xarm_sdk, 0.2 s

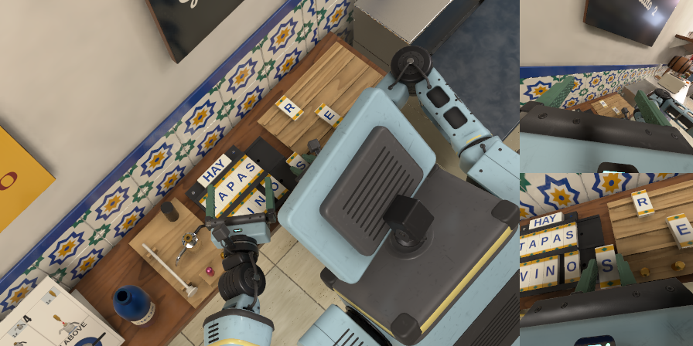R 480 -53 55, 72 0 -70, 0 -100 0, 34. L 429 153 405, 72 -68 -12, -68 -73 10, 110. Base. Camera -101 394 1887, 33 -18 -93, -72 -69 -12
right.set_servo_cartesian([479.8, -53.2, 55.3, 179.8, -45.8, 0.0])
right.set_gripper_position(261)
left.set_servo_cartesian([429.1, 152.6, 405.0, 138.9, -80.9, -2.2])
left.set_gripper_position(850)
base.move(0.0, 0.0, 0.0)

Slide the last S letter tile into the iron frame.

right.set_servo_cartesian([486.0, -45.0, 51.8, 179.8, -45.8, 0.0])
right.set_gripper_position(191)
left.set_servo_cartesian([429.0, 152.8, 404.8, 138.8, -80.9, -2.1])
base.move(0.0, 0.2, 0.0)
